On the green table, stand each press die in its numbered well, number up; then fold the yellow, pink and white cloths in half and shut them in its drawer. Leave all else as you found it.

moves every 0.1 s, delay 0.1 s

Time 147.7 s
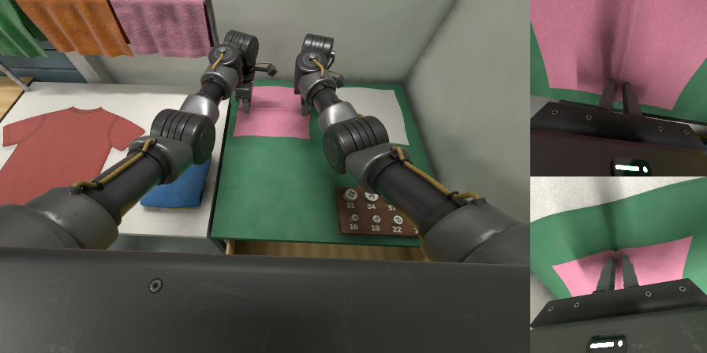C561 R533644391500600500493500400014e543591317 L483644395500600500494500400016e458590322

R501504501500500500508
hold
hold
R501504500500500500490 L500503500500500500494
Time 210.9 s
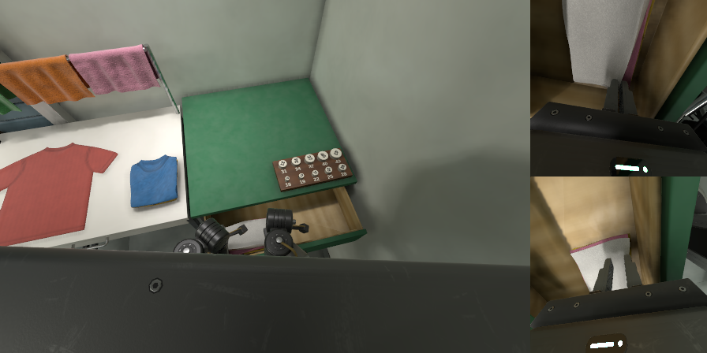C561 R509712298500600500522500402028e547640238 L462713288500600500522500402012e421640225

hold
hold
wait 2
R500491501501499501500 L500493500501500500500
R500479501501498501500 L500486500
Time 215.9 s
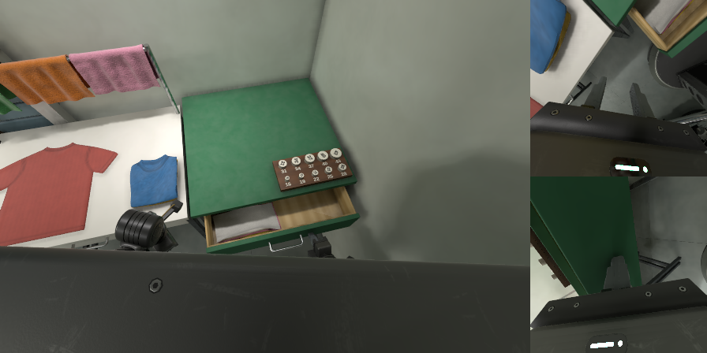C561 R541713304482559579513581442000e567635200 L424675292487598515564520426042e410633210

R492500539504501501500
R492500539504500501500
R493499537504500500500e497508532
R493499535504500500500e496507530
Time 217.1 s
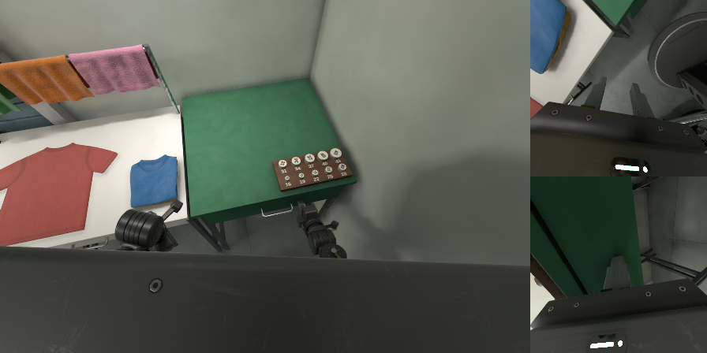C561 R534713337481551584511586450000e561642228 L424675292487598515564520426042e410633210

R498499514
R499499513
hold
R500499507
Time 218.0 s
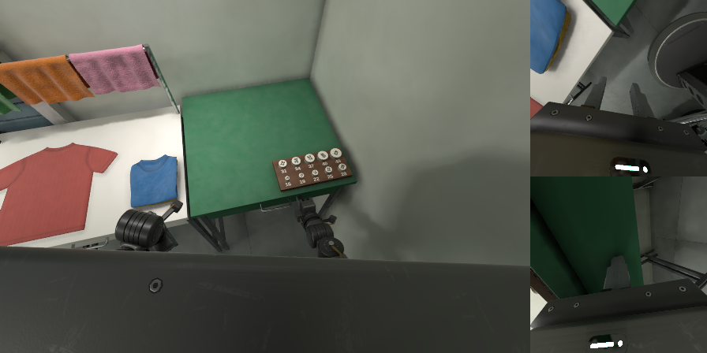C561 R533713341481551584511586451000e559642233 L424675292487598515564520426042e410633210

R500499509
hold
R500499506
hold
hold
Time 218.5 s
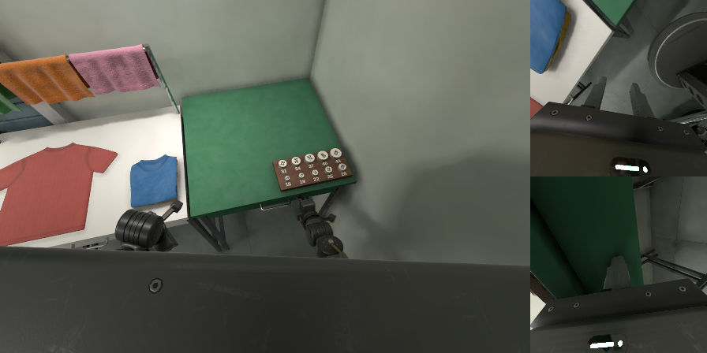C561 R533713342481551584511586451000e559642234 L424675292487598515564520426042e410633210

R502499499 L500500501500500500540
R503498492 L500500501500500500540
R506498480 L500500500500500500540
R507498470 L500500499500500500540
R508497465 L500500499500500500540
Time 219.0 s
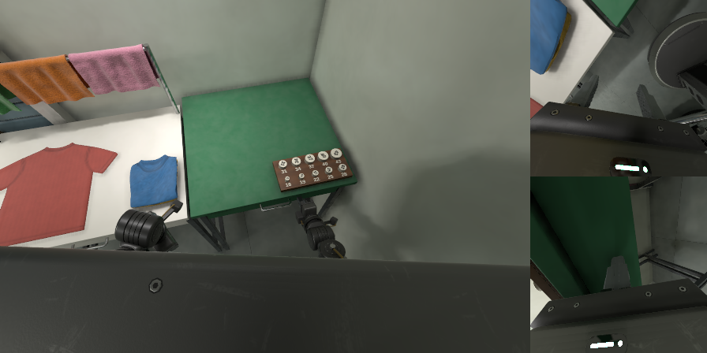C562 R534713337481550584511586451000e560642230 L424675291487598515564520426075e410633209

R507495466501500500540 L500500499500500500528
R507494468501500500540e510494468
R507492469500500500540e511493469
R507490469500500500540e510492468
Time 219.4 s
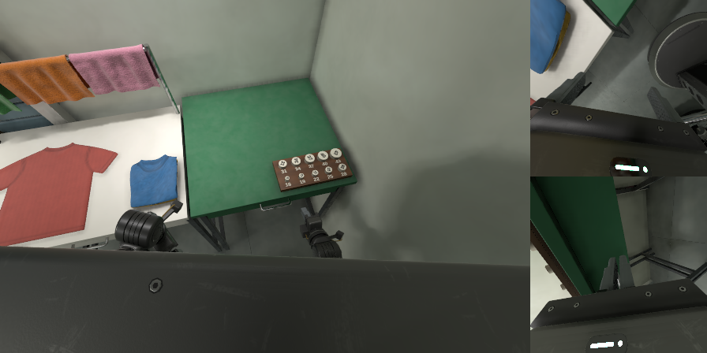C561 R537711325481550585511587452013e563640217 L424675291487598515564520426110e410633209

R506488469500500501540e508491467
R507487469501500500540e508490468
R507487471500500500540e508489470
R505489476500500500540e506490475
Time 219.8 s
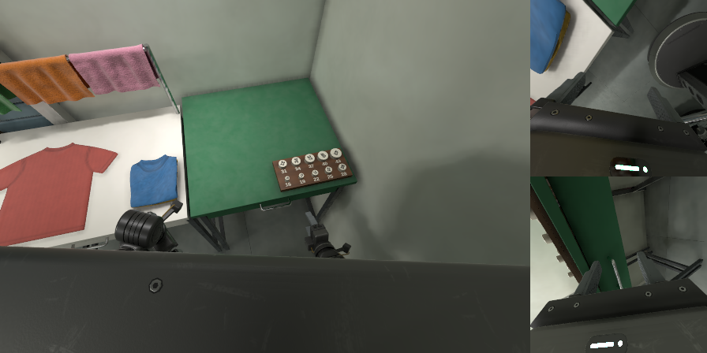C561 R539706313481550585511587451071e566637205 L424675291487598515564520426110e410633209

R504492483500500500532e505493483
R502496491
hold
R500500500
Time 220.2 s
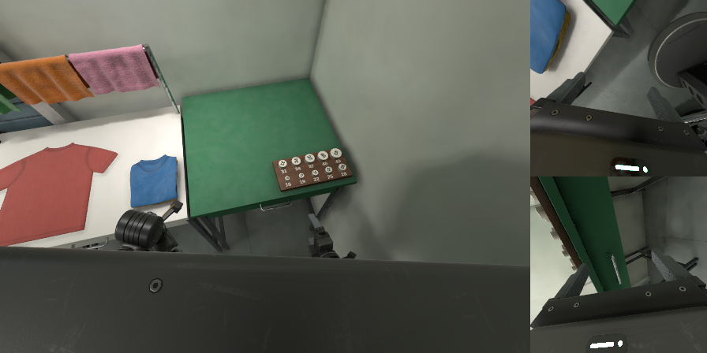C561 R541703307481550585511587451110e568634197 L423675291487598515564520426110e410633209

hold
hold
hold
hold
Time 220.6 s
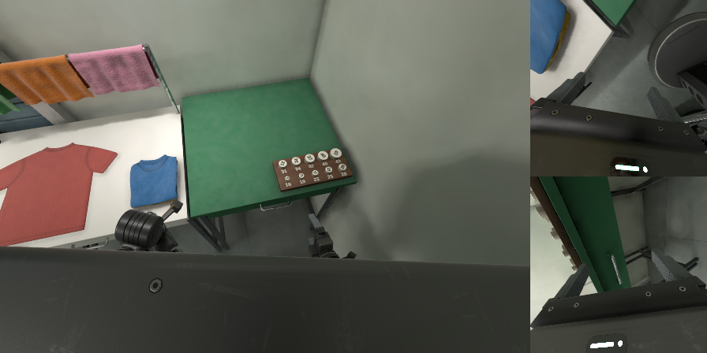C561 R541703307481550585511587451110e569634197 L424675291487598515564520426110e410633209

hold
hold
hold
hold
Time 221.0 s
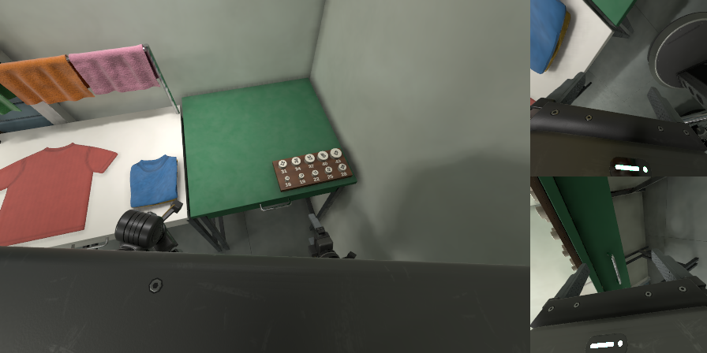C561 R541703307481550585511587451110e568634197 L424675291487598515564520426110e410633209

done
